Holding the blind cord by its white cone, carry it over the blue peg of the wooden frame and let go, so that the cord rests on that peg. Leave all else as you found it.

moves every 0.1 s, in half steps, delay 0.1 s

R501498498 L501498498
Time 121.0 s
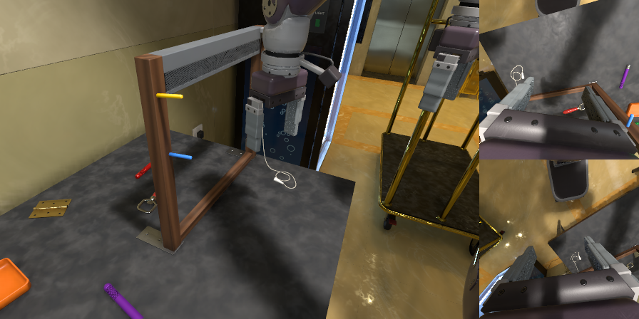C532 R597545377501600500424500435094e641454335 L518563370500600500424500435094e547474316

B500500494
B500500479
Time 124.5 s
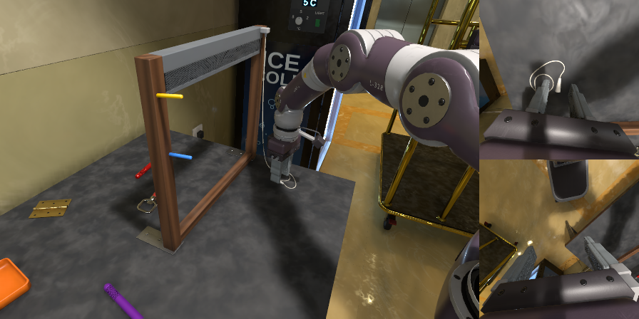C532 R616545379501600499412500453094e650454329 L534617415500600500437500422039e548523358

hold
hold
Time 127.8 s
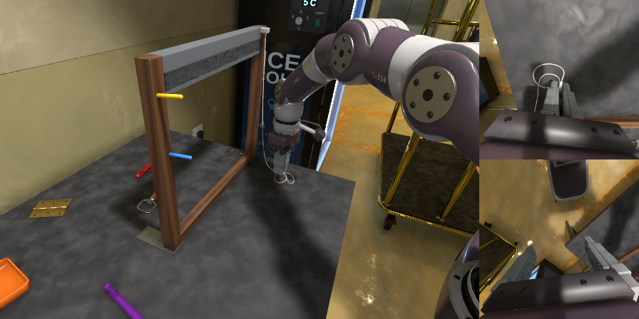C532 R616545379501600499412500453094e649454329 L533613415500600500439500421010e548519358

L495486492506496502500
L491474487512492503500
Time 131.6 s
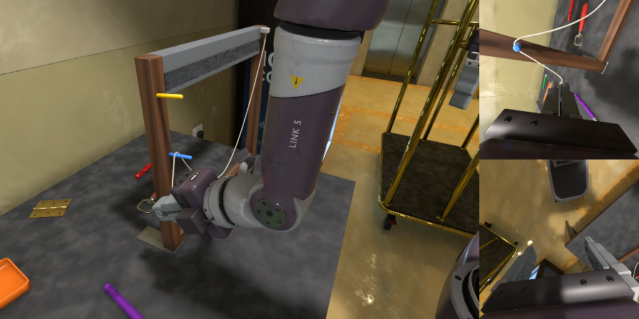C532 R616545379501600499412500453094e649454329 L470583339425551543551585487010e525485307

L511568509521486478500
L512568510521484478500
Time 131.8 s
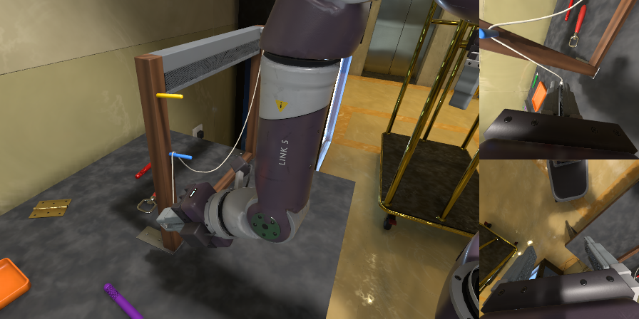C532 R616545379501600500412500453094e649454329 L470590340427553543558581497010e521490310

L511566512520482477500
L510566511520482477500
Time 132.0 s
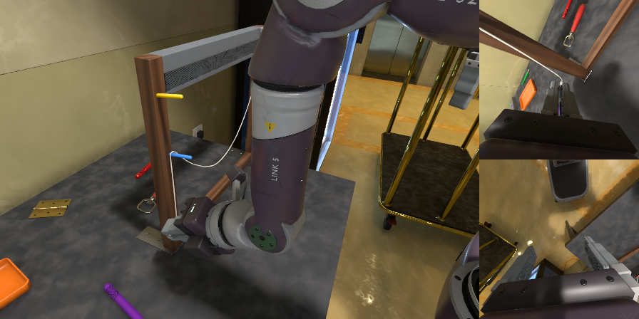C532 R616545379501600500412500453094e649454329 L471598342429556543564576507010e519496312

L511564509520484477500
L511562509518486479500
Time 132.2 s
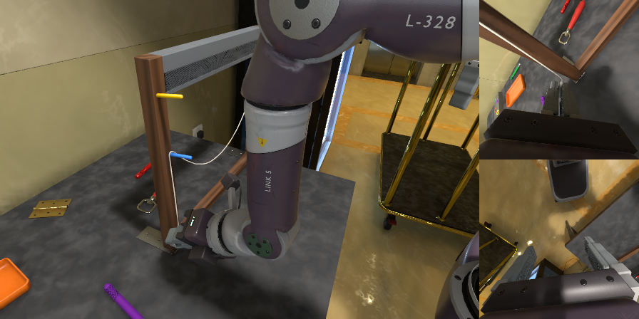C532 R616545379501600499412500453094e649454329 L472605343431559543570570517010e517501315

L510548506515488484500
L507532504509492489500
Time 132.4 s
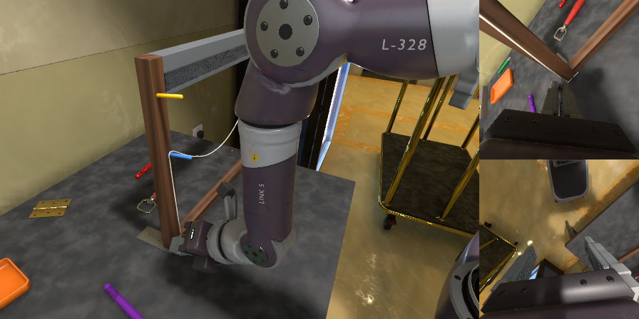C532 R616545379501600499412500453094e649454329 L473612344434561543574563524010e515507317

L506514502504496493500
hold
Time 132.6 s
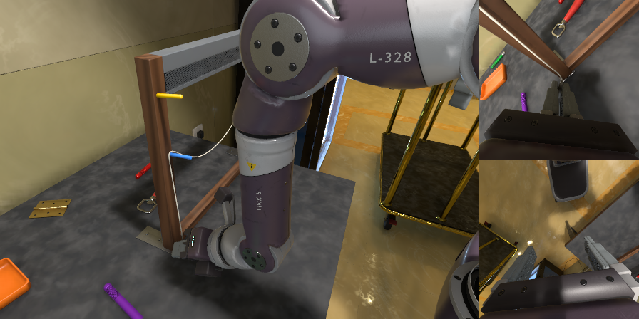C532 R616545379501600499412500453094e649454329 L473615345435562543575560528010e514510318

hold
L501498498
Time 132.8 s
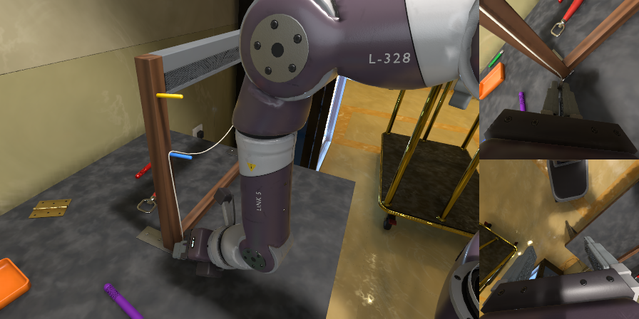C532 R616545379501600499412500453094e649454329 L473615345435562543576559528010e514510318

hold
hold
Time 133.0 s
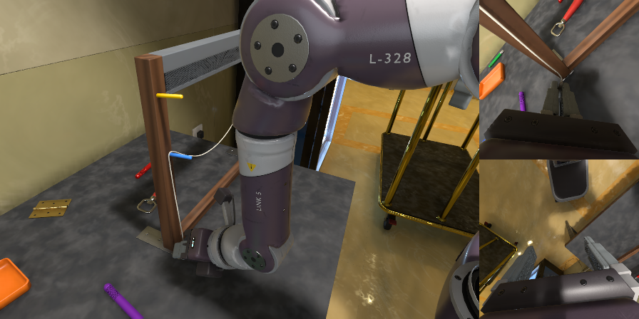C532 R616545379501600499412500453094e649454329 L473615345435562543576559528010e514510318

hold
hold
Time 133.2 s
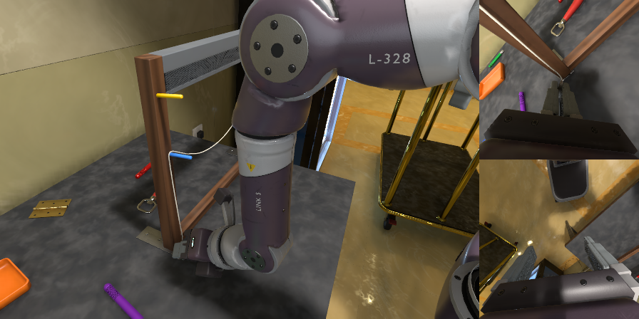C532 R616545379501600499412500453094e649454329 L473615345435562543576559528010e514510318

hold
hold
